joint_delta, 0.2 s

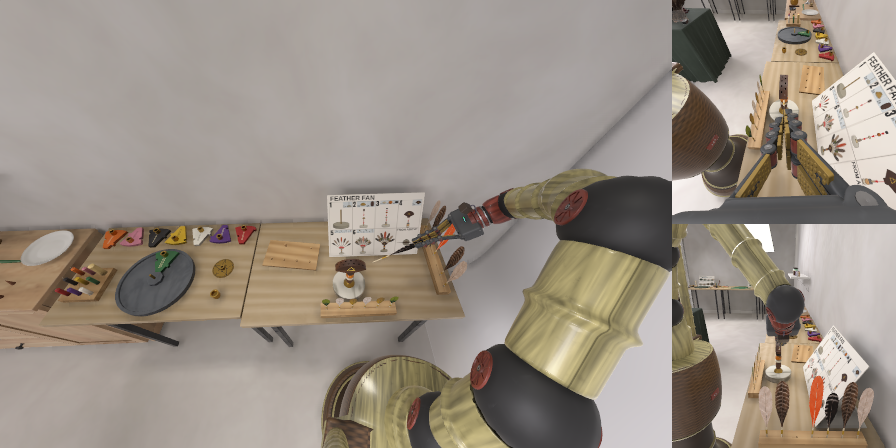R joints 22 16 25 93 39 85 33, 506 0 310, -21 76 -62, 96 28 3, 0. Torso joints 254. Base. Camera 52 202 939, 61 11 -79, 17 -98 0

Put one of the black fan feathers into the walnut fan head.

R500489508522526488518499
